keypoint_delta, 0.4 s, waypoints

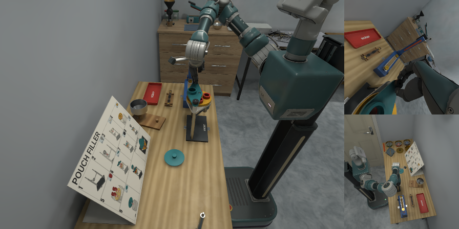R 120 476 824, 23 97 3, -4 -2 100, 20, tips 15 28 125, 24 64 125, 7 63 126, -10 43 56, -22 42 51. Base. Camera 734, 0 65 76, 100 0 0

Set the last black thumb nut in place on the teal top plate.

R499501500501499505501499496t500501500i500500500m500500500r500500500l500500500 B500500500
